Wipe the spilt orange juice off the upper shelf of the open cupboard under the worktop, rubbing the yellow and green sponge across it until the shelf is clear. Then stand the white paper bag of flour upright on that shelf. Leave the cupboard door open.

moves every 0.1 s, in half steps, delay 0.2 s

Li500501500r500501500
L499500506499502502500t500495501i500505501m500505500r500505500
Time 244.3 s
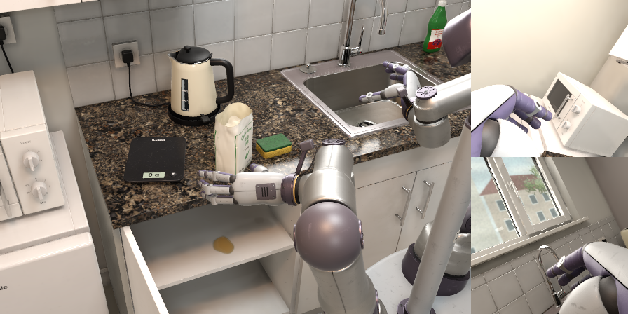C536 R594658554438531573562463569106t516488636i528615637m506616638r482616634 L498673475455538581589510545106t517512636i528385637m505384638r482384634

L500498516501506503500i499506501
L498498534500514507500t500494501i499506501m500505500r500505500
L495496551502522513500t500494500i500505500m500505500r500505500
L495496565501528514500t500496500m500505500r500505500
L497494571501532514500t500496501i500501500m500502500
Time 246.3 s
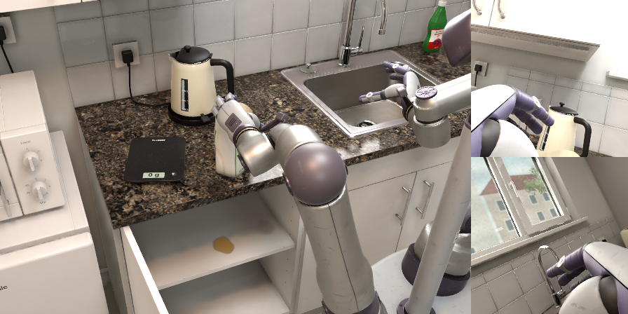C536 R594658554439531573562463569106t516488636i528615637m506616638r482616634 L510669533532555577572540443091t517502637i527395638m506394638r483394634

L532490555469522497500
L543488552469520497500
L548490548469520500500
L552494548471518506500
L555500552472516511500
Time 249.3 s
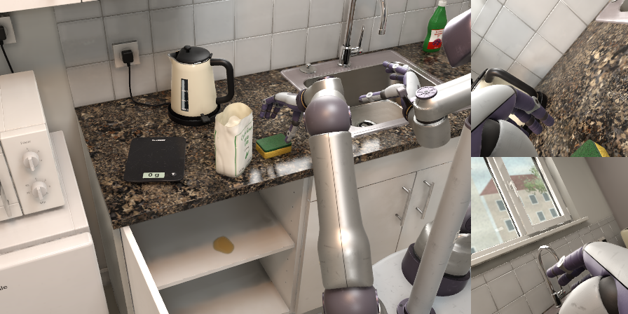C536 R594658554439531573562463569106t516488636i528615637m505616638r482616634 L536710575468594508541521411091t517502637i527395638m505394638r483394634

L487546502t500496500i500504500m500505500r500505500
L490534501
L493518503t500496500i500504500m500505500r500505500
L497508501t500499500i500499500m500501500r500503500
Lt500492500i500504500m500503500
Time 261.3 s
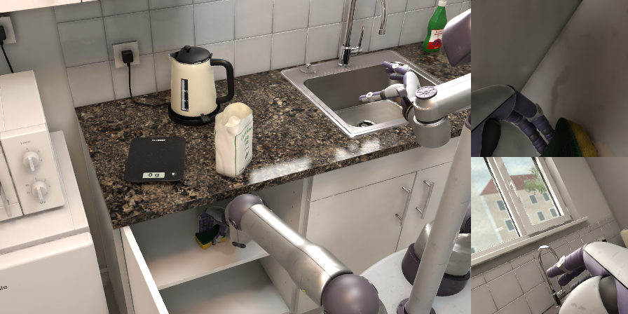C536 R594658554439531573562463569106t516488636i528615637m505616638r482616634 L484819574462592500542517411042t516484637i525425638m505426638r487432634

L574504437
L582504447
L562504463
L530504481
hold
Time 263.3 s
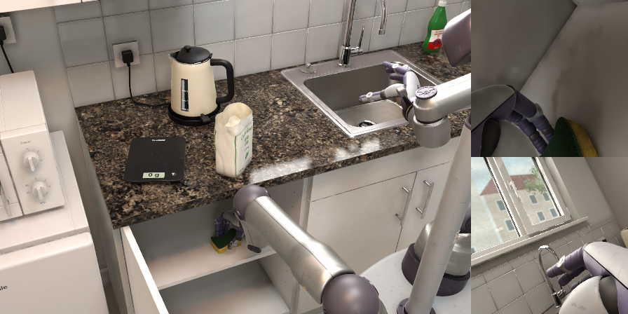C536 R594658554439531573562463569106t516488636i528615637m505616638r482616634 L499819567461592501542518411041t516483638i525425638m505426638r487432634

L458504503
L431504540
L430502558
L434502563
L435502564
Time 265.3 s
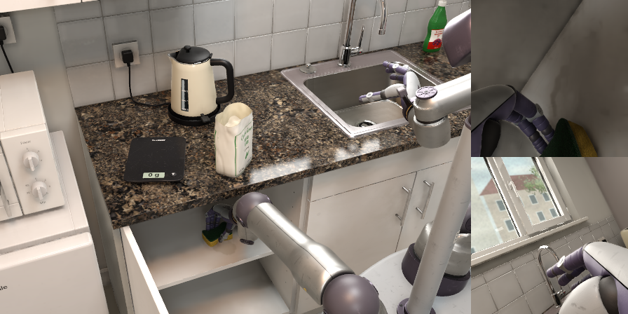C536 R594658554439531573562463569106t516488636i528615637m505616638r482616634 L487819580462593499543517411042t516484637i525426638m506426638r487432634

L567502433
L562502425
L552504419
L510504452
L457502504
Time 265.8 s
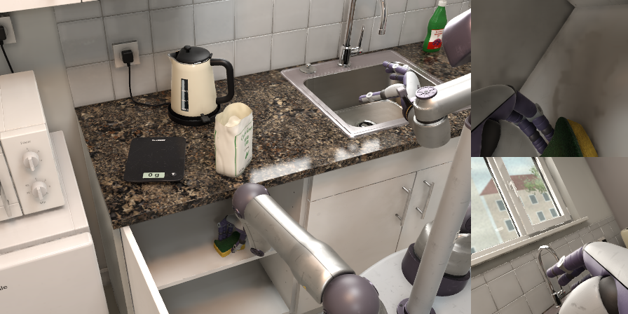C536 R594658554438531573562463569106t516488636i528615637m505616638r482616634 L501819562461592501542518411041t516483638i525425638m505426638r487432634

L431502540
L431502556
L433502564
L437500565
L474500527
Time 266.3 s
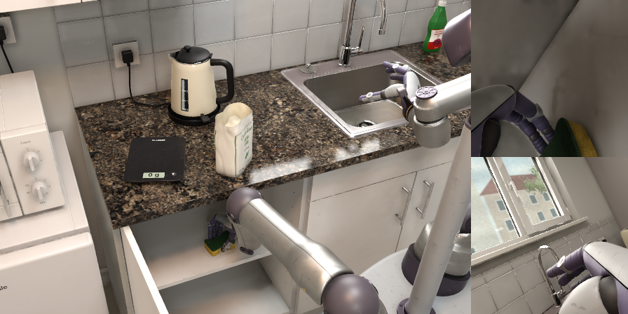C536 R594658554439531573562463569106t516488636i528615637m505616638r482616634 L487819572462593499542517411042t516484637i525426638m506426638r487432634

L526500473
L556502443
L567502433
L574502437
L583504445
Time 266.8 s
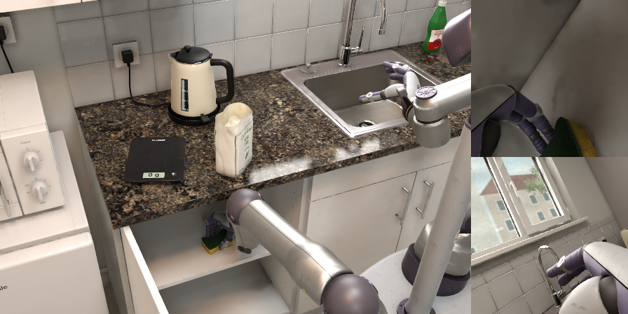C536 R594658554439531573562463569106t516488636i528615637m505616638r482616634 L491819567462592500542518411041t516483638i525425638m505426638r487432634

L564504464
L529502483
L510502495
hold
hold
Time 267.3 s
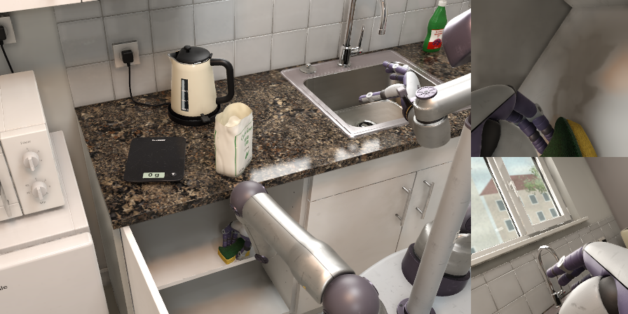C536 R594658554439531573562463569106t516488636i528615637m506616638r482616634 L503819559461592500542518411041t516483637i525425638m506426638r487432634

L491502523
L474502557
L457502574
L443500573
L436500566
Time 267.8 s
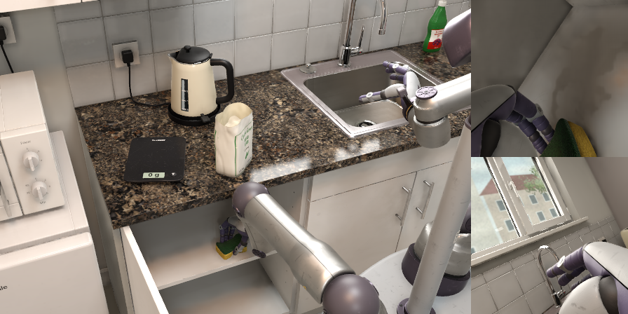C536 R595658554439531573563463569106t516488636i528615637m505616638r482616634 L498819569462592499542517411042t515484637i525426638m506426638r487432634

L437500565
L473500528
L525500475
L557502441
L567502433
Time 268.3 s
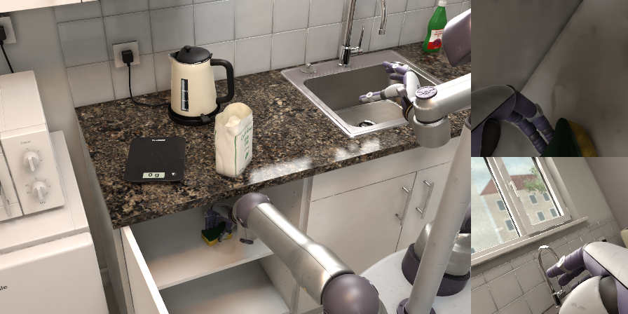C536 R594658554439531573562463569106t516488636i528615637m505616638r482616634 L489819578462592500542517411042t516484638i525425638m505426638r487432634

L562502425
L552504419
L510504452
L458502503
L431502540
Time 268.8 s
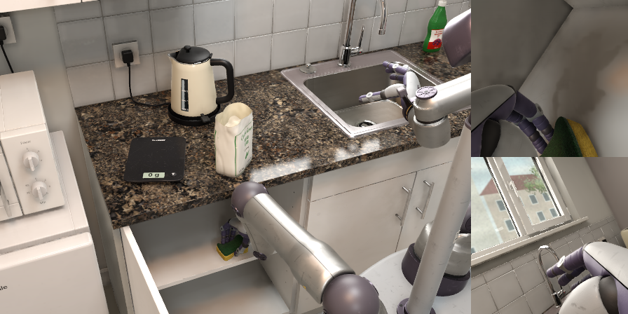C536 R595658554438531573562463569106t516488636i528615637m505616638r482616634 L501819561461592501542518411041t516483637i525425638m506426638r487432634

L430502558
L433500564
L437500565
L474498527
L526500473
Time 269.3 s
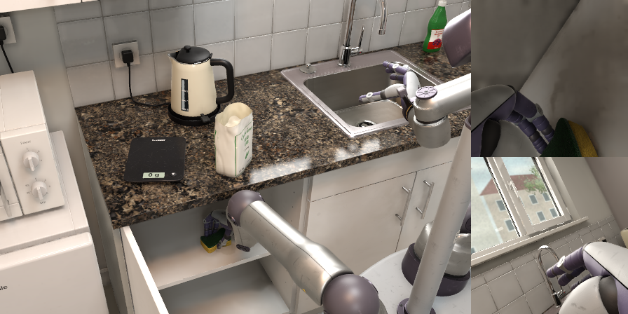C536 R594658554439531573562463569106t516488636i528615637m505616638r482616634 L483819575462593499543516411042t516484637i525426638m505426638r487432634

L556500443
L566502435
L574502437
L582502447
L551502489
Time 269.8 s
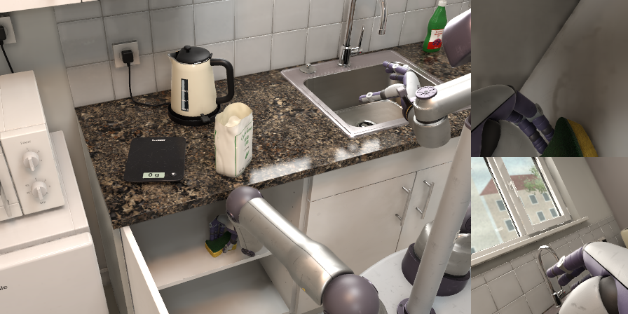C536 R594658554439531573562463569106t516488636i528615637m505616638r482616634 L495819563462592500542518411041t516483638i525425638m506426638r487432634

L500502542
L462502570
L445500572
L438500567
L435500564
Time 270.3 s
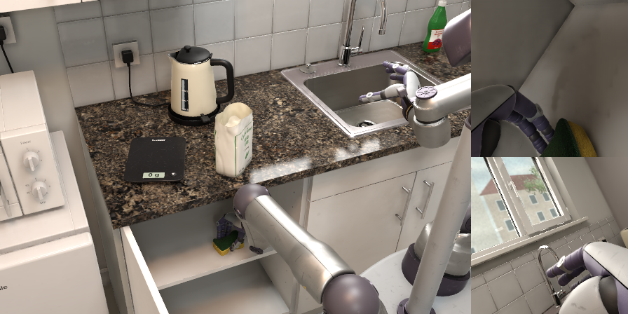C536 R595658554439531573563463569106t516488636i528615637m506616638r482616634 L495819572462593499542517411042t516484637i525426638m506426638r487432634

L473500525
L523500474
L556500443
L567502433
L561504427
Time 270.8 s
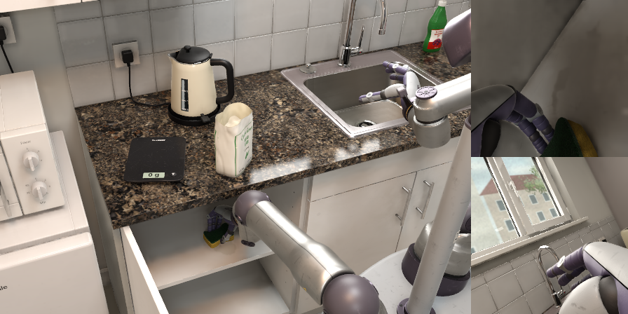C536 R594658554439531573562463569106t516488636i528615637m506616638r482616634 L493819574462592500542517411042t516484638i525425638m505426638r487432634

L552504419
L510502452
L458502503
L431504540
L430502558
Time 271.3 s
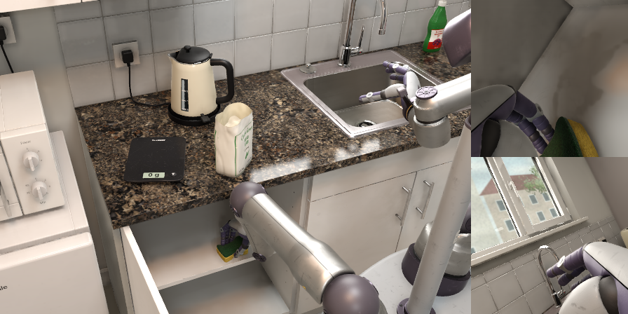C536 R595658554439531573562463569106t516488636i528615637m505616638r482616634 L498819562462592500542518411041t516483637i525425638m506426638r487432634

L433500564
L435500564
L455500520502496501500
L484500457502490501500
L499502417503488499500
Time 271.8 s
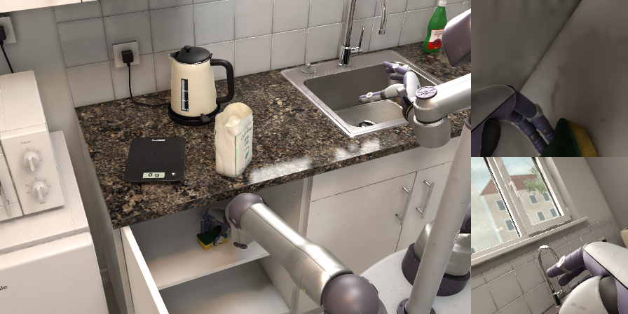C536 R594658554439531573562463569106t516488636i528615637m506616638r482616634 L482819575462593499543517411042t516484637i525426638m505426638r487432634

L504502406503486499500
L505502407500486500500
L507504408498486499500
L504502432498490499500
L504502467
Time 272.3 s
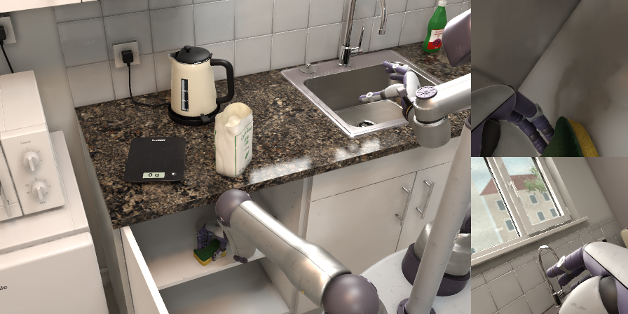C536 R594658554438531573562463569106t516488636i528615637m506616638r482616634 L482819553462593496554518417041t517483638i525425638m506426638r487432634

L502502492500498500500
L502502497
hold
L514502523
L530502558
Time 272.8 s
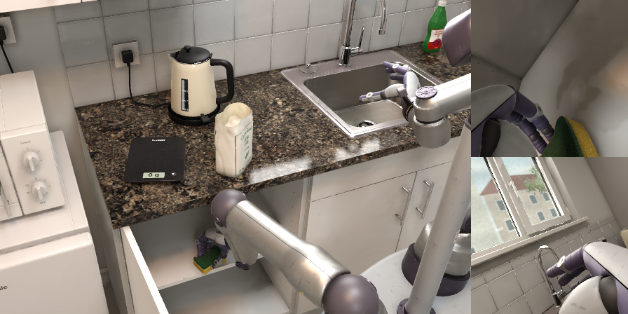C536 R594658554439531573562463569106t516488636i528615637m506616638r482616634 L482819549462592495555518419041t517483637i525425638m505426638r487432634

L529500586
L510500598500500500500
L484500596
L461500586
L458498566
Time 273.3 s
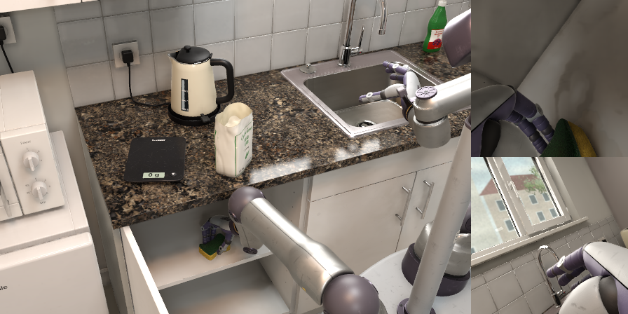C536 R595658554439531573563463569106t516488636i528615637m505616638r482616634 L484819569463593493556516419041t516484637i525426638m505426638r487432634

L471498541
L503500499
L542502455
L566502430
L575502427
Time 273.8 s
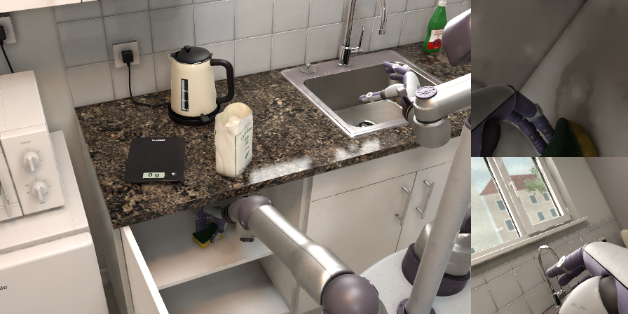C536 R594658554439531573562463569106t516488636i528615637m506616638r482616634 L482819575463593494556517419042t516484638i525425638m506426638r487432634

L548504480
L507504554
L468502591
L445500586
L474500535
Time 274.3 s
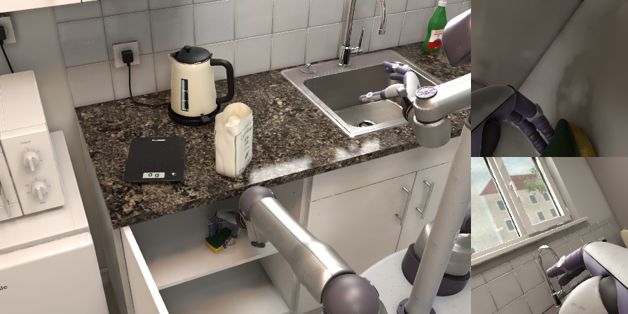C536 R595658554439531573563463569106t516488636i528615637m505616638r482616634 L489819577463593494556517419042t515484637i525426638m506426638r487432634

L528500473
L560502433
L563504419
L514502450
L447504495
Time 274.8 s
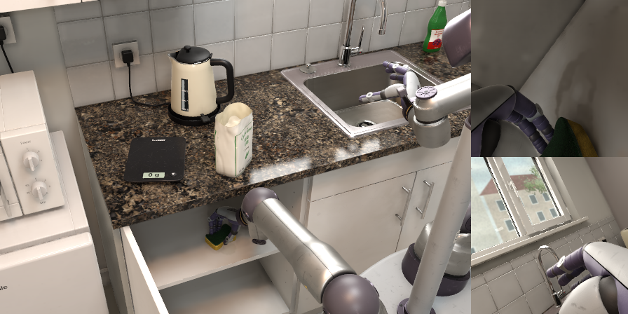C536 R594658554439531573562463569106t516488636i528615637m505616638r482616634 L494819571462592495555518419041t516483637i525425638m505426638r487432634

L410504536
L413502557
L467502527
L530502474
L570502442
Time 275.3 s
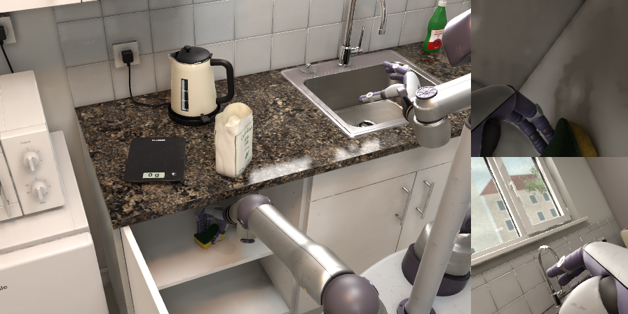C536 R594658554439531573562463569106t516488636i528615637m506616638r482616634 L480819577463593494556516419041t516484637i525426638m505426638r487433634

L584502439
L550502484
L495504546
L456504579
L441500581
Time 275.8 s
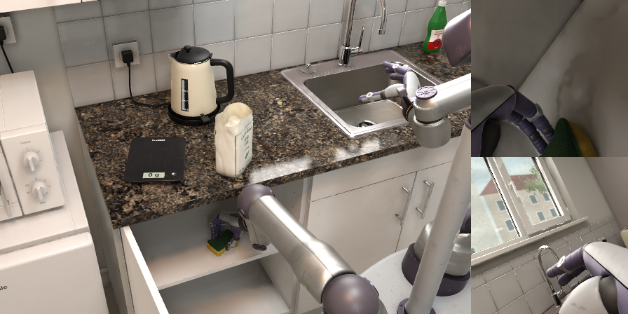C536 R594658554439531573562463569106t516488636i528615637m506616638r482616634 L491819572462592494556517419042t515484637i525426638m505426638r487433634

L473500533
L528500470
L557502429
L561502415
L516502451
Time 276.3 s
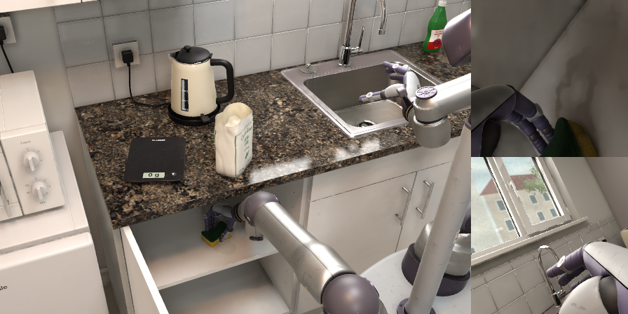C536 R594658554439531573562463569106t516488636i528615637m505616638r482616634 L491819575462592494556518419042t516483638i525425638m506426638r487432634

L456504506
L423504549
L422502567
L473502533
L537500478
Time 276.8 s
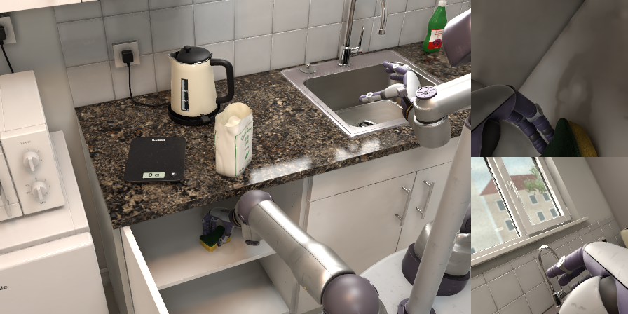C536 R595658554439531573562463569106t516488636i528615637m505616638r482616634 L482819578463593493556516419042t516484637i525426638m506426638r487433634

L576500448
L591502448
L596504458
L599504472
L576502483
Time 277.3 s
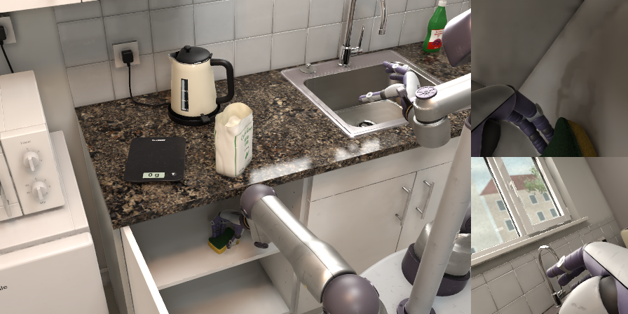C536 R594658554439531573562463569106t516488636i528615637m505616638r482616634 L499819569462592495556518419041t516483637i525425638m505426638r487432634

L536502491
hold
hold
L505492489499502497500
L506480478496502495500
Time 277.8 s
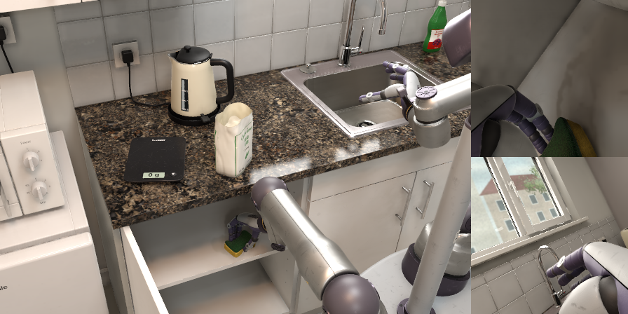C536 R594658554439531573562463569106t516488636i528615637m506616638r482616634 L508819567462592494556518419041t516483637i525425638m505426638r487432634

L511462462493504496500
L518442448491504495500
L529430438490504494500
L540424435489504495500
L548422438489504495500
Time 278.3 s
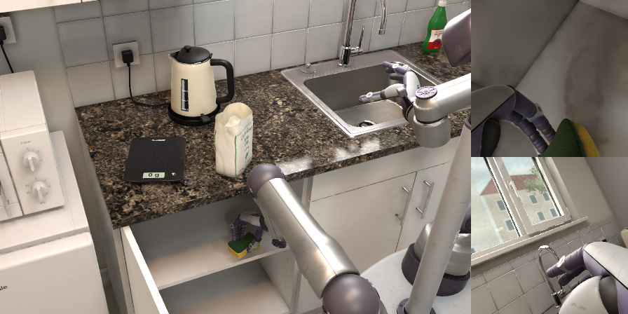C536 R594658554438531573562463569106t516488636i528615637m506616638r482616634 L512808556466594490553510416042t516483638i525425638m506426638r487433634

L551424440489502498500
L555424440489502498500
L559424442490502501500
L559424442490502501500
L561424443491502499500
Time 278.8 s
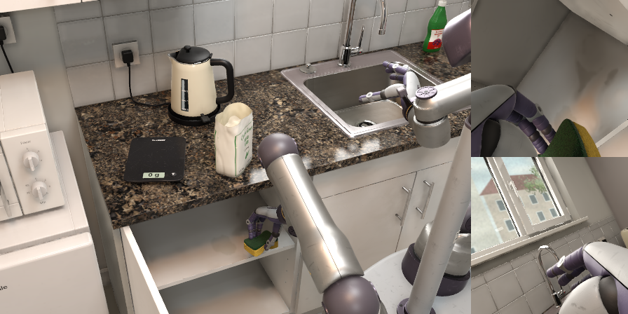C536 R594658554439531573562463569106t516488636i528615637m505616638r482616634 L526788539468593482551502414041t516483638i525425638m506426638r487433634

L559422445493502500500
L557420448495504501500
L554414453
L551410459501504503500
L547406470503504502500
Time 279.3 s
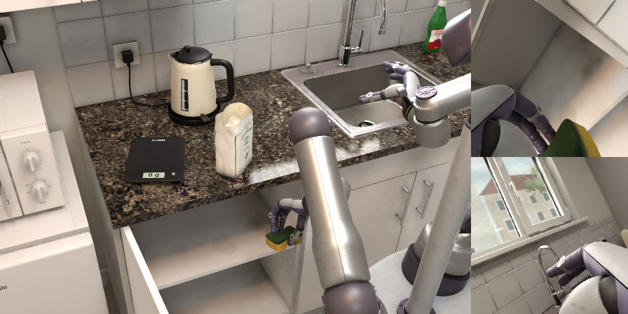C536 R594658554439531573562463569106t516488636i528615637m506616638r482616634 L541766525467592479548498412041t516483638i525425638m506426638r487433634

L539398482509504501500
L530394497512506500500
L524394507514506499500
L515396521517506499500
L510400534517504499500
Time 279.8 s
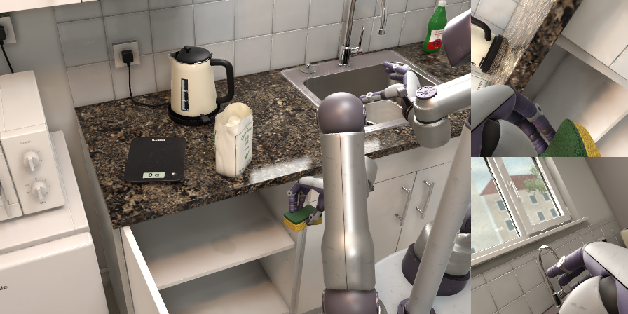C536 R594658554438531573562463569106t516488636i528615637m505616638r482616634 L551739522465593490544506410041t516483638i525425638m505426638r487433634

L501408552517504499500
L493418566516504500500
L481434577513502501500
L473450587512502500500
L463464595510500499500
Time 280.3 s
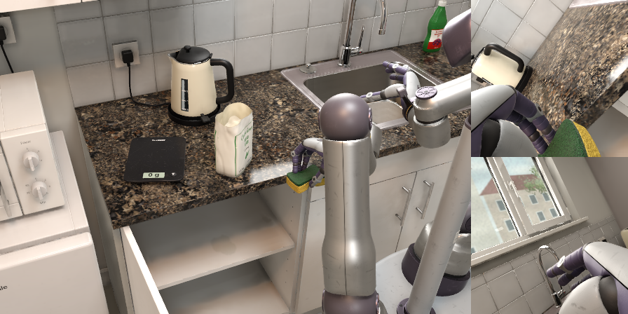C536 R595658554439531573562463569106t516488636i528615637m506616638r482616634 L551716537466594505541519411041t516483638i525425638m506426638r487433634

L458478596509500501500
L452494597
L450508594504500500500
L455524585
L462538570501500498500
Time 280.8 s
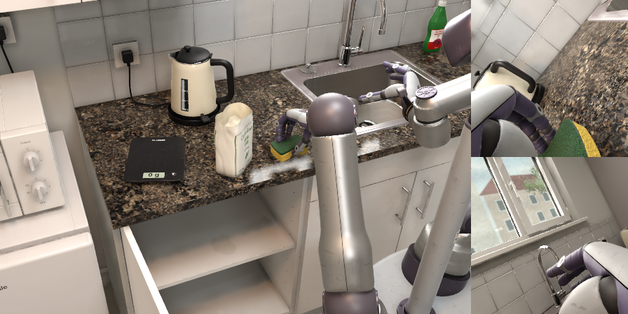C536 R594658554439531573563463569106t516488636i528615637m506616638r482616634 L540711564467594510541524412041t516483638i525425638m506426638r487433634

L471542551498500499500
L481540531498500499500
L492530516498502499500
L496520507
L499508502
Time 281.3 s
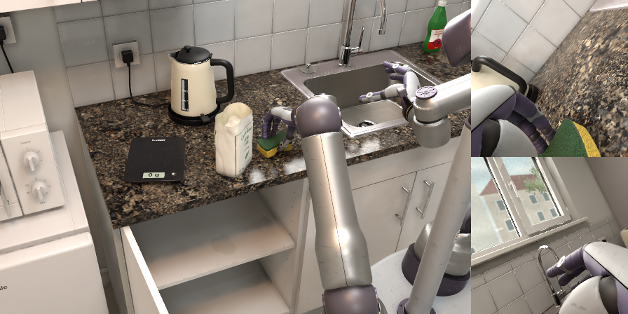C536 R594658554439531573562463569106t516488636i528615637m505616638r482616634 L533720576468594508541522411041t516483638i525425638m505426638r487433634

hold
L500504500
hold
L500502500498500499500
Lt500497499i500498500m500496500r499492501
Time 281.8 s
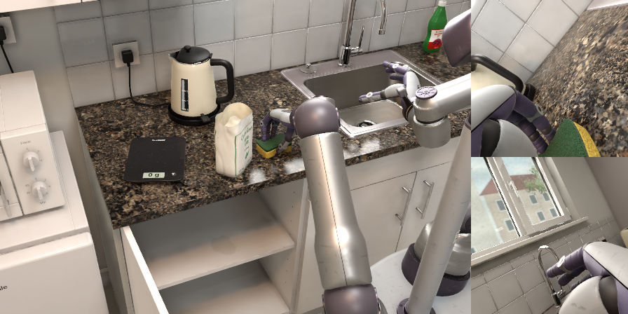C536 R594658554439531573562463569106t516488636i528615637m506616638r482616634 L533721576468594509540522411042t516483638i525425638m506426638r487434634

Lt500505499i501487500m500486500r499484501
Lt500509500i502480500m500484500r497471500
Lt501509500i502482500m500483499r498475499
Lt501507499i501488499m500486498r498483499
Lt500503499i500496499m500493499r499494499
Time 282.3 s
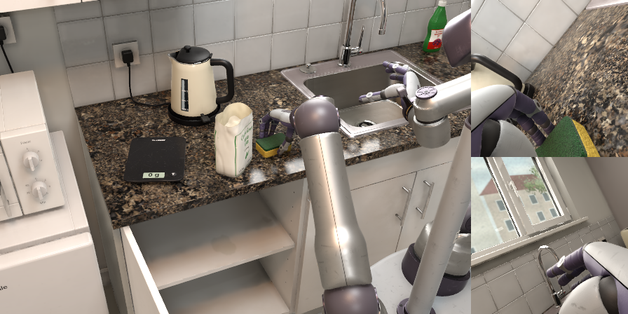C536 R594658554439531573562463569106t516488636i528615637m506616638r482616634 L533722576468595508541521411067t516492637i526407638m506409639r485408635

Li500500499m500499500r500499500
Lt500499500i500502500
hold
hold
L500488500t500505500i500495500m500495500r500496500
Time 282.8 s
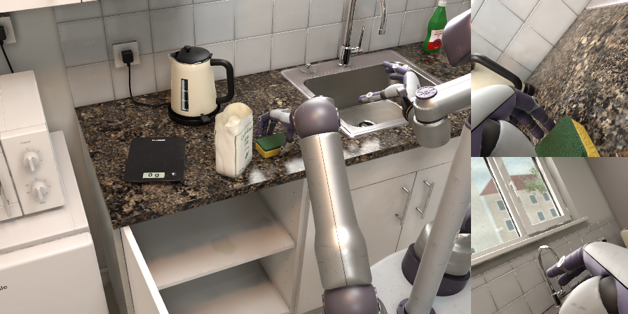C536 R594658554439531573562463569106t516488636i528615637m506616638r482616634 L533721576468595508541521411074t516494636i527404638m505403638r484403634

L498474499t500502500i500498500m500498500r500499500
L500460496501500498500t500507500i501493500m500493500r499494500
L504454490503502495500t500510500i501491500m500490500r499490500
L511446478506508487500t500513500i501489501m500485500r499486500
L516442463508514479500t500511500r499488500
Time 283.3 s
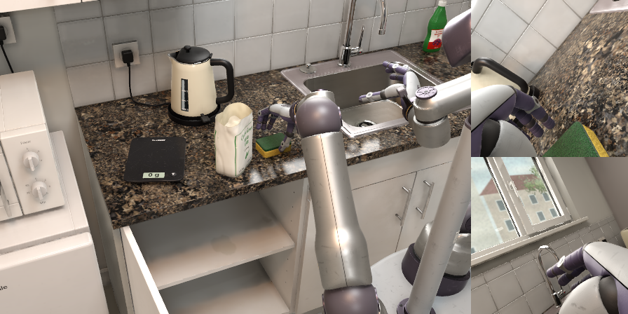C536 R594658554439531573562463569106t516488636i528615637m505616638r482616634 L533714575470595509540521411088t516501636i527397638m506396638r484397634

L521440450509516473500
L525442440509518470500i500496499
L525448433510518469500
L516456428510518469500
L505462423509514466500
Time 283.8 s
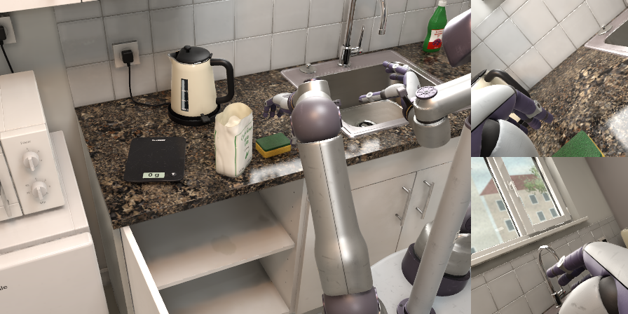C536 R594658554438531573562463569106t516488636i528615637m506616638r482616634 L540698562496598520532521407106t516511636i528387638m506385638r482385634

L498468423508512467500
L493480442506508475500
L491492464502504485500
L491498476502502489500
L492498479502500489500
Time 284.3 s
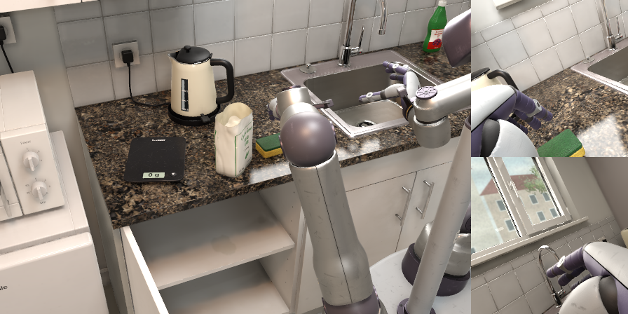C536 R594658554438531573562463569106t516488636i528615637m506616638r482616634 L541690546521594526528520406106t516511636i528386638m505385638r482385634

L493498477502500489500
L493494477502502489500
L491494476504502490500
L481496458505500484500
L468492434509498473500
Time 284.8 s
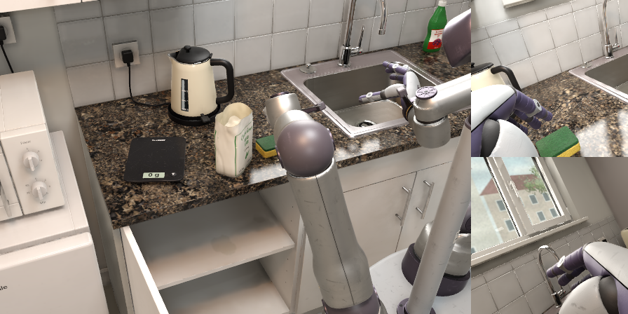C536 R594658554438531573562463569106t516488636i528615637m505616638r482616634 L539689539530591528529519406106t516511636i528386638m505385638r482385634

L457490420511496467500
L455492421511494467500
L452496429511490467500
L449496441513488468500
L447498453514486469500
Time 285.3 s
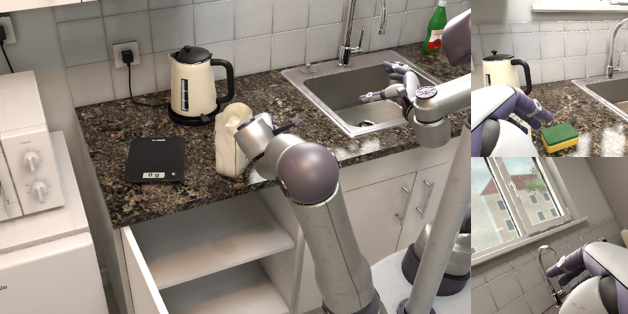C536 R595658554438531573562463569106t516488636i528615637m506616638r482616634 L528685521553575539539519410106t516511636i528386638m505385638r482385634

L444500466513484471500
L443504479514482473500
L441508492514482473500
L440512503514480473500
L437514511514480473500
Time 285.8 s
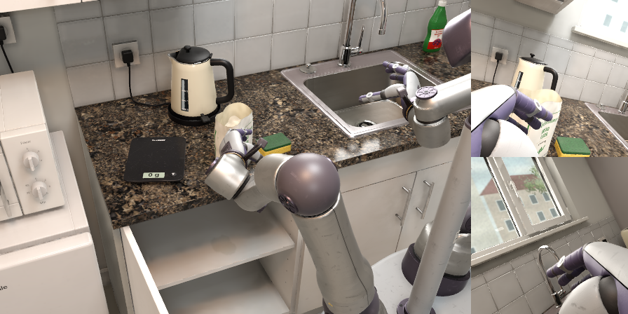C536 R594658554438531573562463569106t516488636i528615637m506616638r482616634 L513685513563552557558518420106t516511636i528386638m506385638r482385634

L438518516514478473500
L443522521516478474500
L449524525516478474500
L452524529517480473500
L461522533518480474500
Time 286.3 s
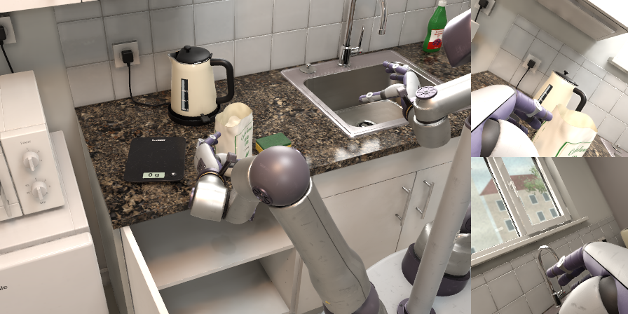C536 R594658554439531573562463569106t516488636i528615637m505616638r482616634 L497689519560527575576511436106t516511636i528386638m505385638r482385634

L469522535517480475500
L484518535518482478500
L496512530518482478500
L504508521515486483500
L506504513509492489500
